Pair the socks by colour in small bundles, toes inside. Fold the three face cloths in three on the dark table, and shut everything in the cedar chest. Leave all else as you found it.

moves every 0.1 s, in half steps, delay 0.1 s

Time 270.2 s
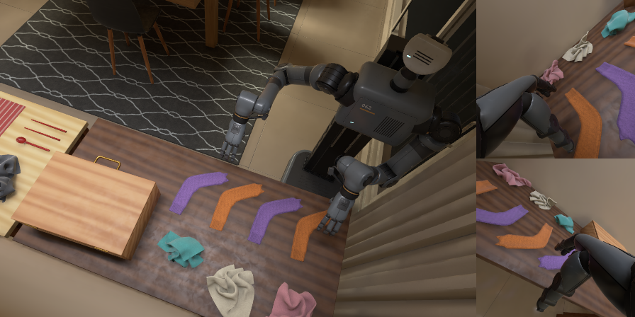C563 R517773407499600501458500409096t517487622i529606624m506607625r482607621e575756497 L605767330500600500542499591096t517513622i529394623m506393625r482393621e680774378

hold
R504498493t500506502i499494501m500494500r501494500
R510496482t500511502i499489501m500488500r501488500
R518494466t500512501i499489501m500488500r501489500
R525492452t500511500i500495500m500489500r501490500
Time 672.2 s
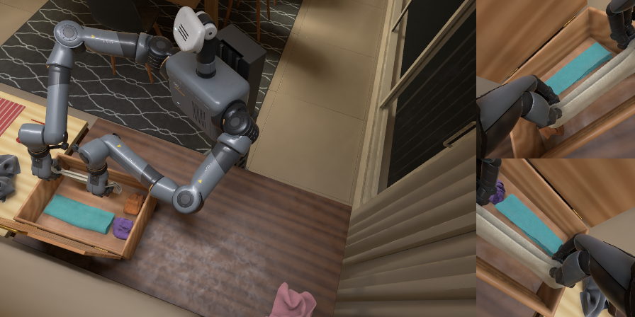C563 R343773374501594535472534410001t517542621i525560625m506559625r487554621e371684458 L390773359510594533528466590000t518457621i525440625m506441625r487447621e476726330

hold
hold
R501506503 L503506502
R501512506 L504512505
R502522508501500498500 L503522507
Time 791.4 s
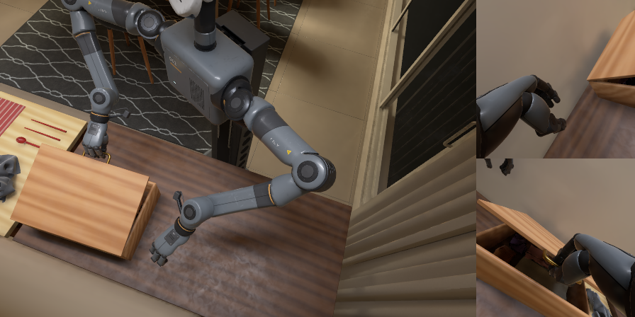C563 R389757384493597476471475408000t516542622i524549624m506546623r487547619e375674493 L458749295490599490572514568035t517479624i526427624m506428624r485428621e559661327

R505538511491500503500e503528507
R504538512491500503500i499483492
R503538509489500502500
R503538509489498502500i499482491
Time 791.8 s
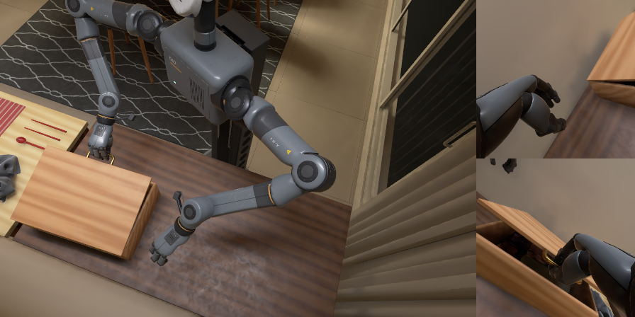C563 R389765386490595469472467410000t516542622i524549624m506546623r487547619e375682494 L458749295490599490572514568035t517479624i526427624m506428624r485428621e559661327

R503536509488498504500
R504536508488500504500
R503534507491500503500
R503530507491500503500e503524495
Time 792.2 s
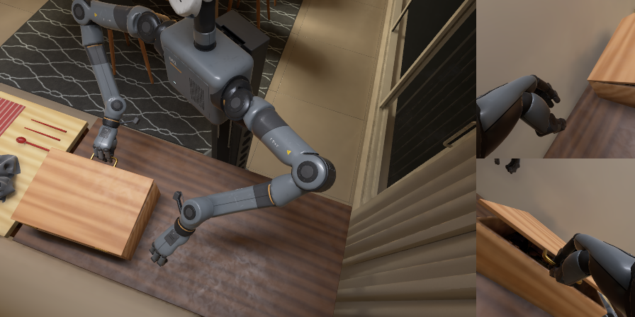C563 R390772387488592462473460412000t516542622i524549624m506546623r487547619e377688495 L458749295490599490572514568035t517479624i526427624m506428624r485428621e559661327

R502526504491500503500
R502524504492500502500
R502518504492500502500
R502516504493500503500
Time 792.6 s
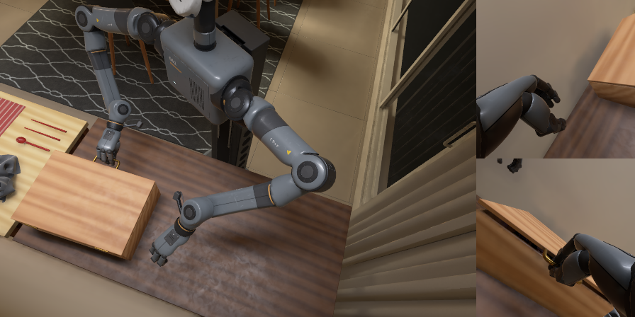C563 R390779387486588455474453416000t516542622i524549624m506546623r487547619e378694494 L458749295490599490572514568035t517479624i526427624m506428624r485428621e559660327

R502512504496500502500
R502510504497500501500
R502508504497500501500
R502508504497500501500
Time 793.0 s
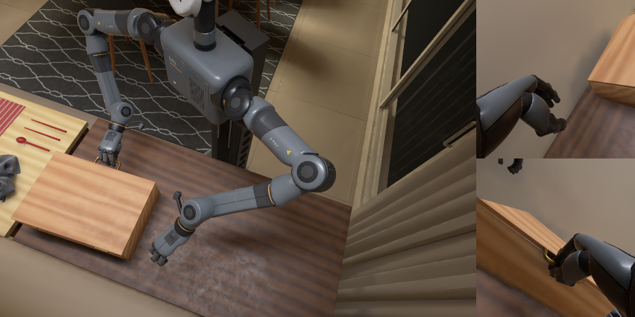C563 R390782387485586452474449418000t516542622i524550624m506546623r487547619e378696494 L458749295490599490572514568035t517479624i526427624m506428624r485428621e559660327

R502508504i498481491
Ri498482491
hold
R501504506
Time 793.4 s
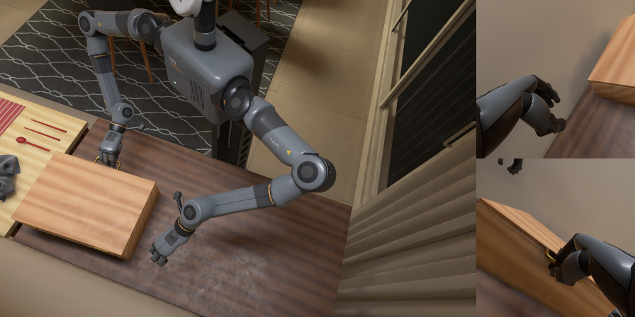C563 R390783387485586451474448418000t516543622i524550624m506546624r487547619e378697493 L458749295490599490572514568035t517479624i526427624m506428624r485428621e559660327

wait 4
Ri499482492
R503502507t504522490i499485494m500495497r500501500
R502502508t501505497i500501500m500506501r499508501
R502502511t500497501i500503500m500508501r499507502
R504502512t500488501i501509499m500509500r499509501
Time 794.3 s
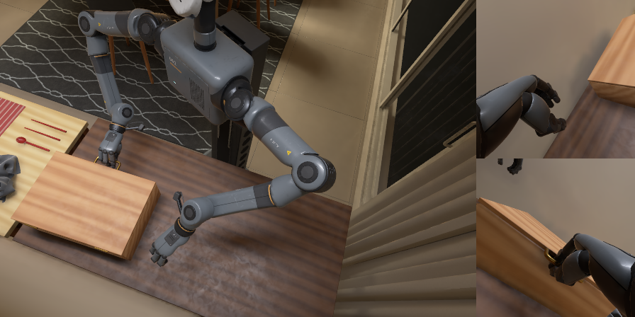C563 R390782387485586451474448418000t517543622i524553626m506550624r487552620e378697493 L458749295490599490572514568035t517479624i526427624m506428624r485428621e559660327

R504502512t500483501i501513498m500513501r499509500
Ri502516497m500513501r499509500
R499498502t500493500i501510499r499508501
Ri500502500
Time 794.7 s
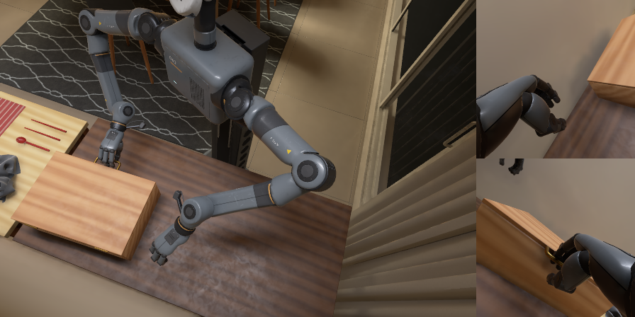C563 R390783389485586451474449418022t517527623i525568624m506564625r486562620e379697494 L458749296490599490572514568035t517479624i526427624m506428624r485428621e559660327

Ri500497501m500502500
Rt500501501i500497501r500501500
Rm500503500
hold
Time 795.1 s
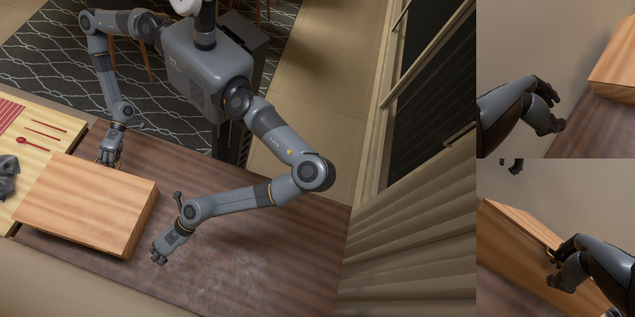C563 R390783389485586451474449418022t517527624i525567625m506564624r486566621e379697494 L458749295490599490572514568035t517479624i526427624m506428624r485428621e559660327

Rm500504501
Lt500503500i500497500m500497500r500497500
R501494498m500505501 Lt500509500i501492500m500491500r499491500
R501490498m500505501 Lt500514500i501487500m500486500r499487500
R500484500 Lt500517500i502484500m500484500r499485500
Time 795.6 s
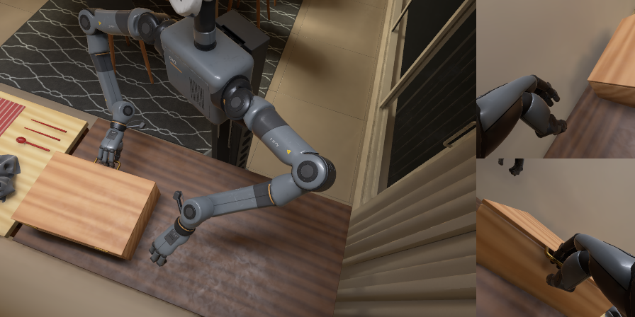C563 R390782389485586451474449418022t517528624i525566625m506565624r486566621e379696495 L458749295490599490572514568051t517486624i527420624m506419624r484419621e559660327

R498478499m500505502 Lt500518500i502483500m500483500r499484500
R500474500m500502501 Lt500515500i501486501m500483500r499485500
R502472501503500499500m500498500 Lt500515498i501489500m500485500r499487500
R501474503m500497499 Li501493499
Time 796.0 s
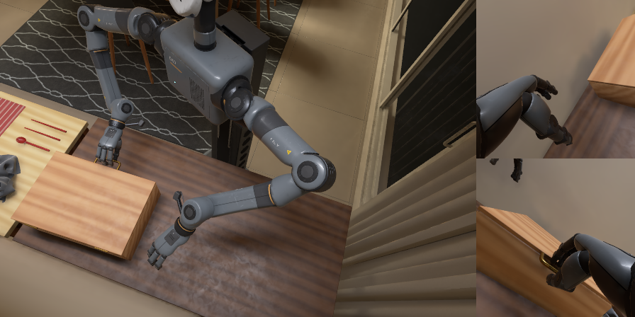C563 R390777389485586451474449418024t517528624i525566625m506569625r486566621e378693496 L458749295490599490572514568089t517506624i528400625m506400625r483402621e559660327

R501476503503500499500 Li501495498r499493500
R502482501503500499500
R500488500503500499500
R497488501504500498500
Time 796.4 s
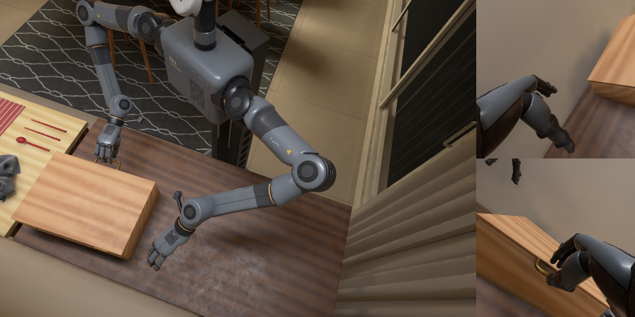C563 R391773389485587453474451417023t517528624i525566625m506567625r486566621e378690498 L459749295490599490572514568096t517513622i529398625m506393625r482393621e559660327

R496482499507500497500t500497500i500502500m500502500r500503500
R492472497509502497500t500492500i501508500m500508500r499508500
R488464497511504498500t500487500i501513500m500513500r499511500e494464501
R483456496512504496500t500484500i502516500m500516500r499512500e496458499
